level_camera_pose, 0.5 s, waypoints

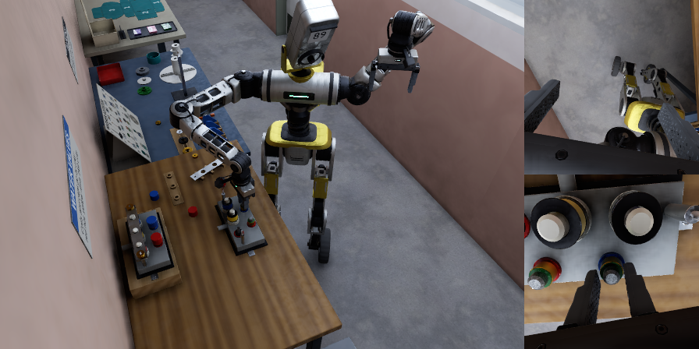R -101 1163 1041, 0 100 0, -51 0 86, 27. L 389 717 1123, 0 100 0, -99 0 14, 110. Base. Camera 2097, -2 70 72, 100 3 0
R475791510500600500449500586027 L597679531500600500401500514110 B500500500

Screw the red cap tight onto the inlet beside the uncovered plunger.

R475786510500600500449500586026
